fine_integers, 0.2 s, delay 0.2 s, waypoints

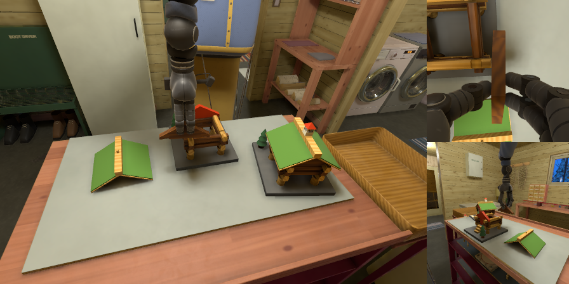R 753 -89 213, 1 0 -100, 99 17 1, 13, tips 0 -18 176, 15 17 178, -15 18 177. Base. Camera 1296 -7 617, -76 1 -65, -2 100 5
75299,-8852,21338,20184,23908,105,1320,0,-1792,17634,1517,1705,17781,-1517,1850,17747,0,0,0

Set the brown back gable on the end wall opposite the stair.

72155,-5225,21501,19484,24566,0,0,0,-811,17264,1517,906,17558,-1517,1174,17495,2,2,4
